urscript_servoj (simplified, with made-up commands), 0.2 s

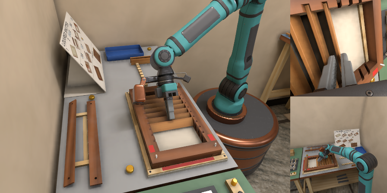R joints -26 5 111 47 57 -3, 597 412 56, -6 65 -76, -6 75 65, 10. Camera 793 966 607, -13 -77 -62, -99 16 2
servoj([-0.4525, 0.0833, 1.9422, 0.8134, 0.9953, -0.0521])
rq_move(232)

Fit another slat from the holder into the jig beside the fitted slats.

servoj([-0.4055, 0.0522, 1.9293, 0.7771, 1.0573, -0.0409])
